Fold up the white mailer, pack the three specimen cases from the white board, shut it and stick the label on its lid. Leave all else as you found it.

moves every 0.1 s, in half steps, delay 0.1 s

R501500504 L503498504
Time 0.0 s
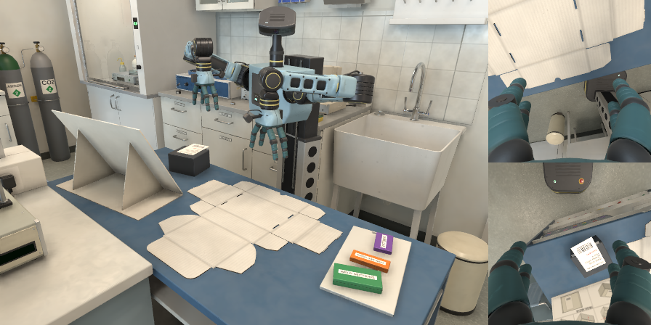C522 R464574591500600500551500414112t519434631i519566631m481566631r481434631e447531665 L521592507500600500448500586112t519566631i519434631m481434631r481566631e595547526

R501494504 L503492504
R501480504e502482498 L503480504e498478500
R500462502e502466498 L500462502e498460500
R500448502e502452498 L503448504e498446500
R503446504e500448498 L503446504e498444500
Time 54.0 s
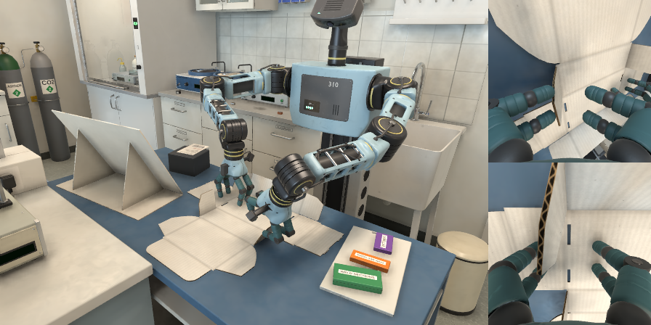C522 R494627495500600499575500433064t518458630i519538630m481541631r481459631e473556567 L514620437477585547442449564033t518525609i519476609m481475610r481525610e589566456

L514534509t500495500i500505500m500505500r500496500
L504526513505498493500
Lt500495500i500505500r500494500
Lt500495500i500505500m500505500r500494500
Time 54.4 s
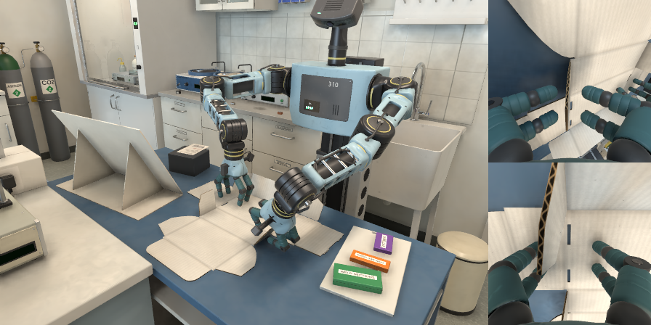C522 R494627495500600499575500433064t518458630i519538630m481541631r481459631e473556567 L517625438482584552436450559025t518520609i519479609m481479609r481521610e583566460

Lt500495500i500505500m500505500r500494500
Lt500495500i500505500m500505500r500494500
Lt500495500i500505500m500505500r500494500
Lt500495500i500505500m500505500r500494500
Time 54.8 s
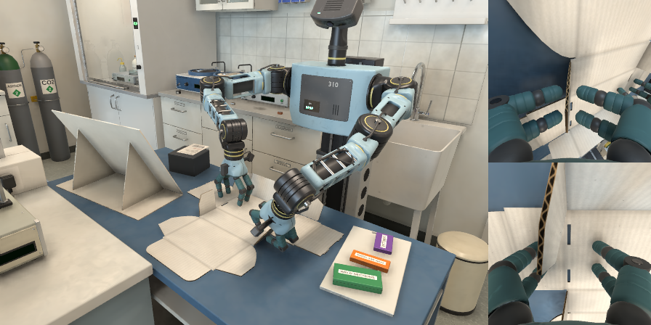C522 R494627495500600499575500433064t518458630i519538630m481541631r481459631e473556567 L517625438482584552436450559013t518514609i519485609m481484609r481514610e582566460

Lt500495500i500505500m500505500r500494500
Lt500495500i500505500m500505500r500494500
Lt500495500i500505500m500505500r500494500
Lt500495500i500505500m500505500
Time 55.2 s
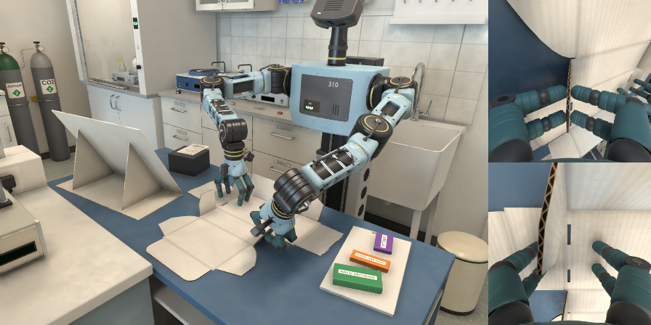C522 R494627495500600499575500433064t518458630i519538630m481541631r481459631e473556567 L517625438482584552436450559002t518508610i519490609m481490609r481508610e582566460

Lt500499499i500501499m500501499r500499499
Lt500496496i500506495m500506495r500494494
Lt500493493i500512490m500512490r500488489
Lt500491491i500515487m500515487r500485486
L499500499500500503500i500514488r500486488
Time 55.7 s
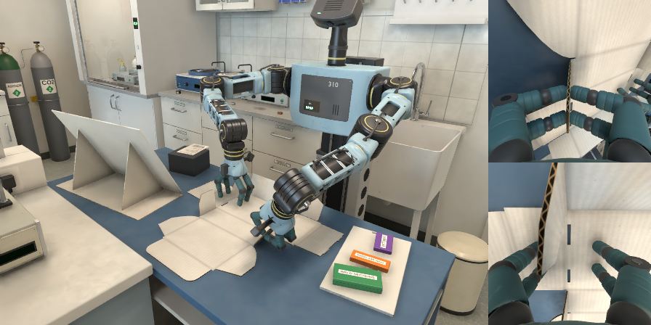C522 R494627495500600499575500433064t518458630i519538630m481541631r481459631e473556567 L517625438482584552436450559000t518506609i519492609m481492609r481506609e582566460

L501498499497502514500t500492493
L506496500493502525500t500492494m500513489
L511494500492504535500
L514494503491504541500
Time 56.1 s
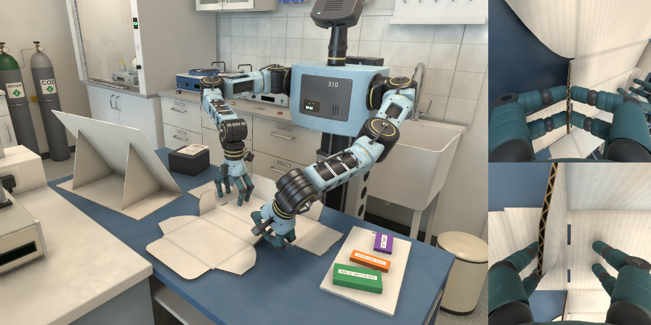C522 R494627495500600499574500433064t518459630i519538630m481541631r481459631e473556566 L517625438478583551439448560000t519506608i519493608m481493608r481505608e588569457

L514494503491508544500
L515494505491510546500
L515494505490514548500
L515494505487514548500
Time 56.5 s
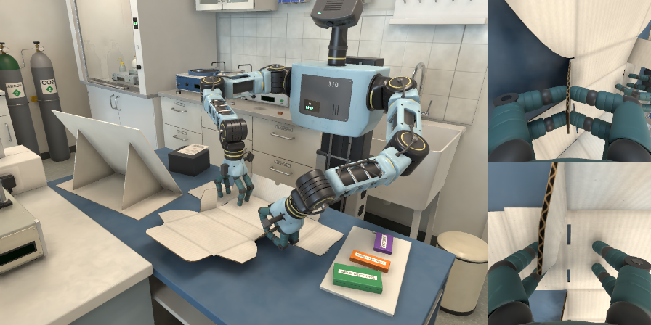C522 R494627495500600499575500433064t518459630i519538630m481541631r481459631e473556567 L518624439462579548454439564000t519505608i519492608m481493608r481505609e604576452

L514496503487518548500
L514498503486522546500
L514500503486524546500e548518505
L514500503483526546500e542518507
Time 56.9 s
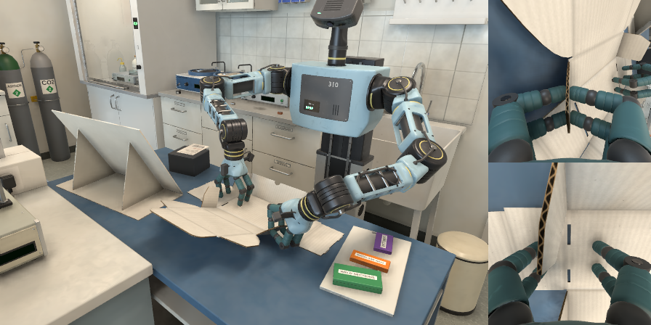C522 R494627495500600499575500434064t518458630i519538630m481541631r481459631e473556567 L520624439446571546475434571000t519505608i519492609m481493609r481506609e615580452

L514500503481526545500
L511500503479528542500
L511502503477530540500t500494495i500514488r500485485
L510502505474530540500
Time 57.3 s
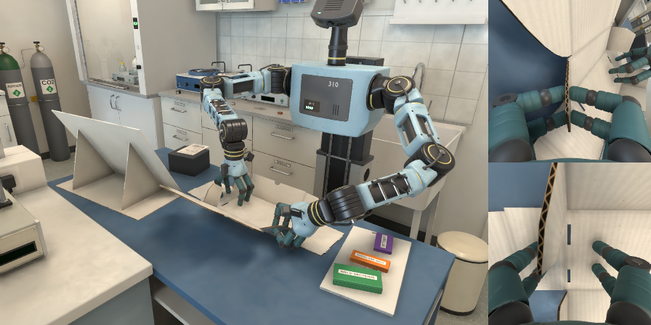C522 R494627495500600499575500434064t518458630i519538630m481541631r481459631e473556567 L522624440437561548500438579000t519505607i519492608m481493609r481506610e621583454

L510502505473530539500
L510502505472530537500
L508502503468530536500
L508502503469528534500
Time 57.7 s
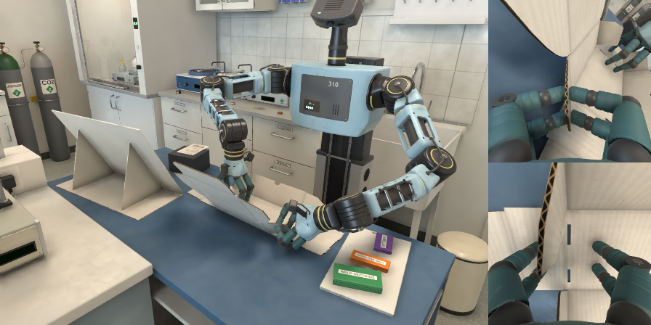C522 R494627495500600499575500434064t518458630i519538630m481541631r481459631e473556567 L523624441432553550524452584000t519504607i519492607m481493609r481507610e624586455

L508502503468526530500t500495497i500514490m500512487r500484483
L507502505468524527500
L506502503468522524500
L506502503467520523500
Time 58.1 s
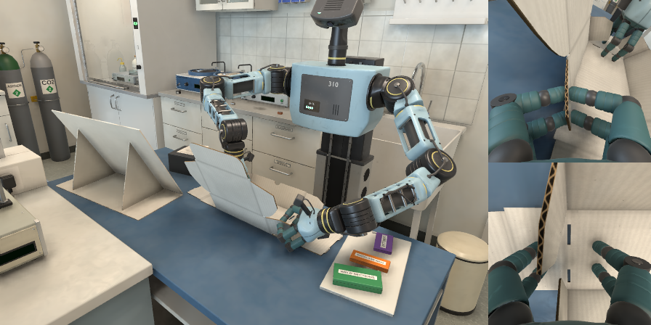C522 R494627495500600499575500434064t518458630i519538630m481541631r481459631e473556567 L524624441429548551542471586000t519504607i519492607m481493609r481507610e625589457

L507504505462520527500t500495498i500513492r500484482
L508504506458520531500
L507504505465516524500
L503502503
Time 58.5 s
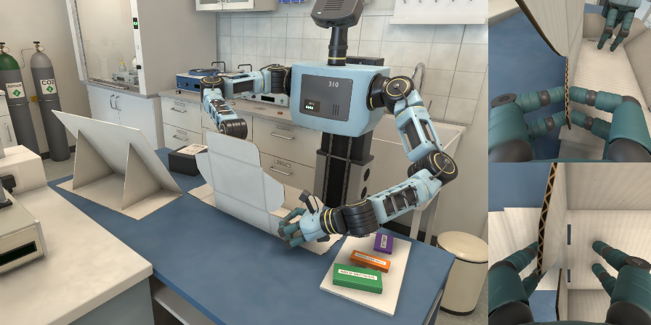C522 R494627495500600499575500434064t518458630i519538630m481541631r481459631e473556567 L525624442426546550553494584000t519504607i519492607m481493609r481507611e628590458

Lr500483481
hold
hold
hold
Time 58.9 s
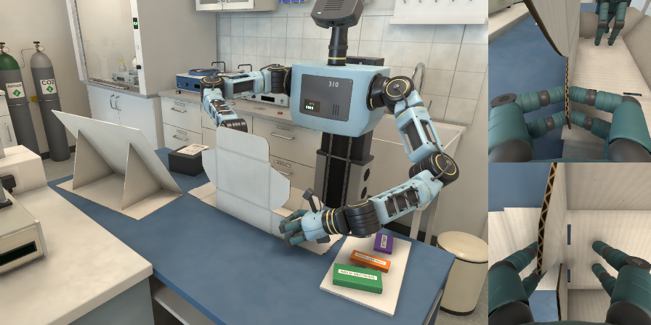C522 R494627495500600499575500434064t518458630i519538630m481541631r481459631e473556567 L526625442425545549556505582000t519505607i519492607m481493609r481507610e629591459

R500514506 Lt500496499i500512494r500484481
R500500508 Lt500497500i500511495m500511488r500485482
R500486511
R501476513500502500500 Li500510496m500510489
R502474511500502500500t500499500i500504500m500502500r500496500 L503500503496500498500t500497500
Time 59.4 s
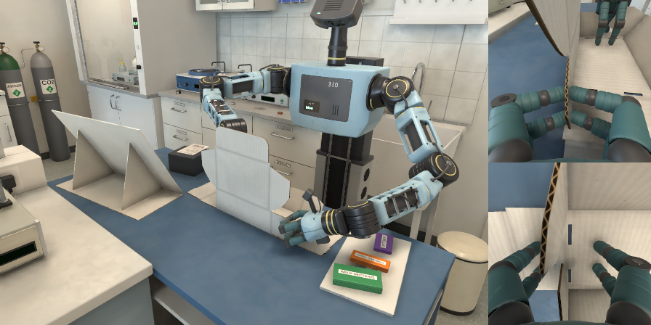C522 R494627495500600500575500434067t518457631i519541631m481542631r481459631e473556567 L526625442425545549557504582000t518505607i519492607m481493609r481507610e629591459

hold
Ri500502500 Lt500498500r500486483
Rt500502496i500497493m500497493r500503493 Li500510496
Rt500512486i500485482m500485482r500515482
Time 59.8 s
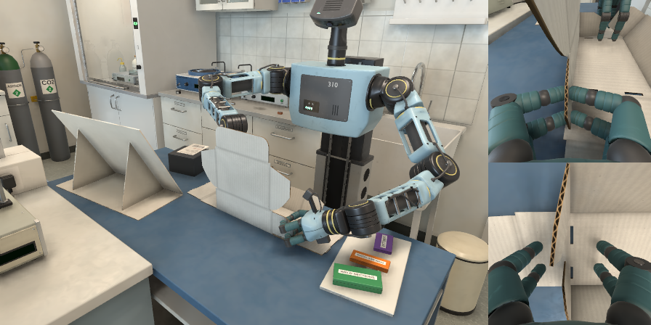C522 R494624496500600500574500433071t518457631i519544631m481544631r481456631e472554568 L526624442425545549557505582000t518505608i519491607m481493609r481507610e630591459

Rt500515483i500485483m500485483r500515483 L500500503
Rt500512486i500488486m500488486r500512486
Rt500507491i500493491m500493491r500507491
Rt500501499i500497498m500497498r500503498
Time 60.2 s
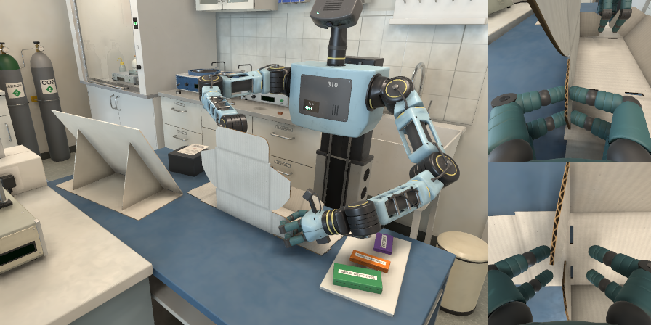C522 R494624496500600500574500433041t519472614i519529614m481529615r481471615e472554568 L526625442425545549557505582000t518505608i519492608m481493609r481507610e630591459

Rt500501498i500499498m500499498r500501498
Rt500502499i500497499m500497499r500503499
Rt500506497i500492496m500492496r500508496
Rt500501499i500499499m500499499r500501499 Lt500498500i500509496r500485482
